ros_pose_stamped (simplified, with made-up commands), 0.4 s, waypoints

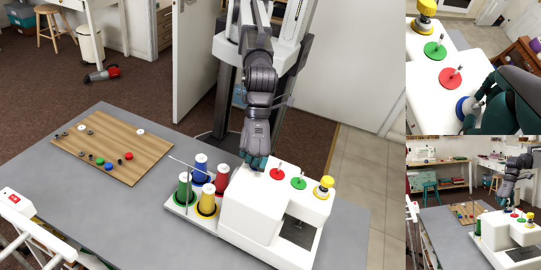R 641 365 231, -12 -5 -99, 84 53 -13, 9, tips 17 27 104, 18 68 105, 7 34 78, -8 29 70, -18 31 63. Base. Camera 1201 523 798, -65 -39 -65, -56 82 6
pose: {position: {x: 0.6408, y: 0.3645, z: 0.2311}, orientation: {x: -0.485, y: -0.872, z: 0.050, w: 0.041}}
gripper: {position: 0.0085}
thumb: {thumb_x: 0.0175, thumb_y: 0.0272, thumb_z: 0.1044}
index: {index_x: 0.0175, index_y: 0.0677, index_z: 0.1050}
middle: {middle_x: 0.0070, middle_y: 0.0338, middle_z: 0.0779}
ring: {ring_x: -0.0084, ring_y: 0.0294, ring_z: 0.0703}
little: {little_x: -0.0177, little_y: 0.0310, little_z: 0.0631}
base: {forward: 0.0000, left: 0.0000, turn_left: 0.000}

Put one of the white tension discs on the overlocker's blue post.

pose: {position: {x: 0.6407, y: 0.3645, z: 0.2218}, orientation: {x: -0.485, y: -0.872, z: 0.050, w: 0.040}}
gripper: {position: 0.0000}
thumb: {thumb_x: 0.0178, thumb_y: 0.0301, thumb_z: 0.1026}
index: {index_x: 0.0177, index_y: 0.0645, index_z: 0.1041}
middle: {middle_x: 0.0070, middle_y: 0.0339, middle_z: 0.0780}
ring: {ring_x: -0.0088, ring_y: 0.0294, ring_z: 0.0692}
little: {little_x: -0.0166, little_y: 0.0313, little_z: 0.0642}
base: {forward: 0.0000, left: 0.0003, turn_left: 0.000}
